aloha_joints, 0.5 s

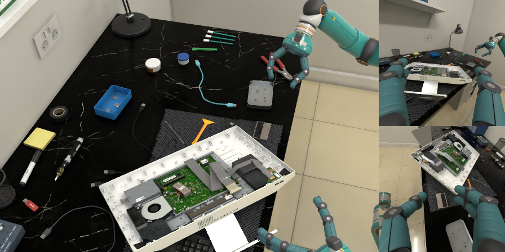R joints 64 53 4 107 -85 88 -129, 543 -167 196, 24 77 -59, 97 -17 17, 54, tips 0 -39 146, 12 32 147, -12 32 147. L joints 29 42 61 124 -76 79 -112, 439 374 280, 75 -66 -7, -66 -75 3, 126, tips 0 75 145, 12 -74 147, -12 -74 147. Torso joints 346. Camera 456 903 1115, 24 -64 -73, -95 -30 -5
[0.515, 0.735, 1.057, 2.169, -1.320, 1.378, -1.958, 1.00, 0.000, 0.075, 0.145, 0.012, -0.074, 0.147, -0.012, -0.074, 0.147, 1.123, 0.930, 0.076, 1.861, -1.490, 1.538, -2.254, 0.43, 0.000, -0.039, 0.146, 0.012, 0.032, 0.147, -0.012, 0.032, 0.147, 0.346]

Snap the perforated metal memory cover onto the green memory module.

[0.515, 0.734, 1.057, 2.170, -1.319, 1.378, -1.958, 1.00, 0.000, 0.075, 0.145, 0.012, -0.074, 0.147, -0.012, -0.074, 0.147, 1.354, 0.854, -0.249, 1.614, -1.602, 1.656, -2.489, 0.35, 0.000, -0.032, 0.145, 0.012, 0.031, 0.146, -0.012, 0.031, 0.146, 0.346]
